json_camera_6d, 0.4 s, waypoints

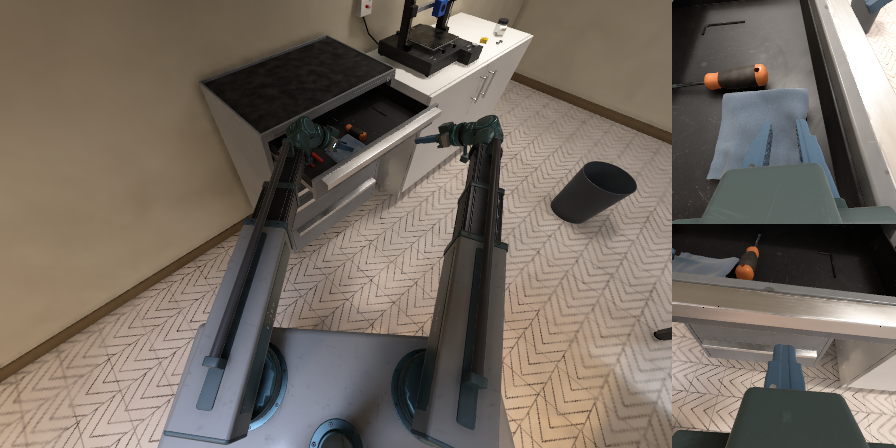R 294 -295 915, -54 -16 83, 74 -56 37, 0. L 39 -274 912, 57 -7 82, 67 62 -41, 24. Camera 658, 0 -56 -83
{"right": {"position": [0.294, -0.295, 0.915], "rotation": [-0.408, -0.810, -0.420, 0.738, -0.564, 0.370], "gripper": 0.000}, "left": {"position": [0.039, -0.274, 0.912], "rotation": [0.474, -0.785, -0.399, 0.671, 0.616, -0.414], "gripper": 0.024}}

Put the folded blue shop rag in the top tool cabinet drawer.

{"right": {"position": [0.294, -0.295, 0.916], "rotation": [-0.407, -0.810, -0.422, 0.738, -0.564, 0.370], "gripper": 0.000}, "left": {"position": [0.015, -0.296, 0.908], "rotation": [0.426, -0.776, -0.466, 0.670, 0.616, -0.414], "gripper": 0.024}}
